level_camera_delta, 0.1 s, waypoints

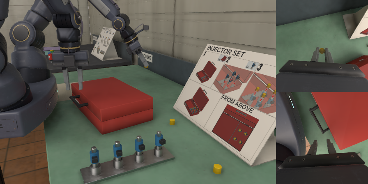R -223 230 734, 0 100 0, 99 0 13, 32. L 34 225 1068, 50 86 3, 7 0 -100, 18. Base. Camera 382, 0 33 94, 100 1 0

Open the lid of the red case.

R481515548500459500500 L421493517500500501491 B500500500
